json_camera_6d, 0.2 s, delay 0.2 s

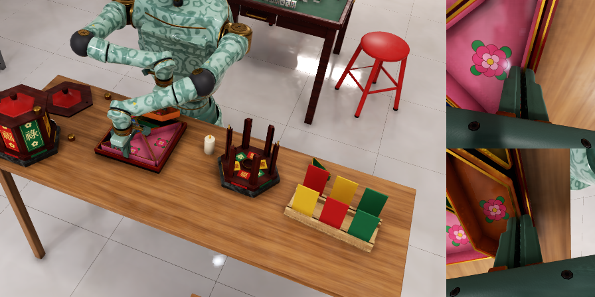R -227 -166 1828, -6 68 73, 33 -68 65, 3. L -355 17 1725, -5 67 74, -34 69 -64, 4. Base. Camera 1335, 5 -68 -73
{"right": {"position": [-0.227, -0.166, 1.828], "rotation": [-0.942, -0.283, 0.180, 0.329, -0.680, 0.655], "gripper": 0.003}, "left": {"position": [-0.355, 0.017, 1.725], "rotation": [0.938, 0.283, -0.198, -0.342, 0.685, -0.643], "gripper": 0.004}, "base": [0.000, 0.000, 0.000]}

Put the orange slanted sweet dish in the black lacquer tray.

{"right": {"position": [-0.225, -0.145, 1.851], "rotation": [-0.938, -0.291, 0.191, 0.342, -0.672, 0.657], "gripper": 0.000}, "left": {"position": [-0.355, 0.015, 1.723], "rotation": [0.938, 0.283, -0.198, -0.343, 0.686, -0.642], "gripper": 0.018}, "base": [0.000, 0.000, 0.000]}
